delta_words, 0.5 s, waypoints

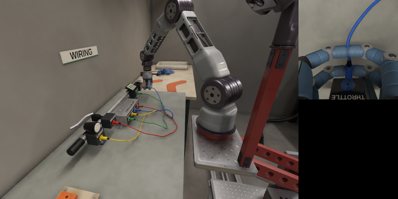R -22 403 1048, 0 100 -1, -21 -1 -98, 0, tips 18 -5 128, 18 5 129, -18 11 128, -18 -10 128. Base. Camera 469, -1 42 91, 100 3 0

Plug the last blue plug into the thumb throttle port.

R left 22 away 6 tipaway 0t500519484i500470472m500468475r500531475 B500499500
